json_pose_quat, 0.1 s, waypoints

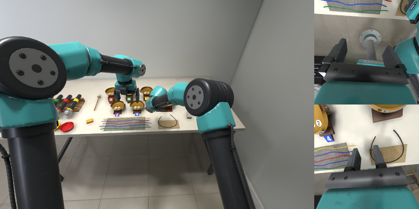R 762 61 906, 41 6 -91, 13 -99 0, 35. L 627 210 1081, 0 0 -100, 0 -100 0, 94. Camera 56 7 1513, 78 6 -63, 8 -100 0
{"right": {"position": [0.762, 0.061, 0.906], "rotation": [0.016, -0.975, -0.062, -0.213], "gripper": 0.035}, "left": {"position": [0.627, 0.210, 1.081], "rotation": [0.000, 1.000, 0.000, 0.000], "gripper": 0.094}}

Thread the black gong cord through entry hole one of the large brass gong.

{"right": {"position": [0.758, 0.060, 0.900], "rotation": [0.016, -0.975, -0.061, -0.213], "gripper": 0.032}}
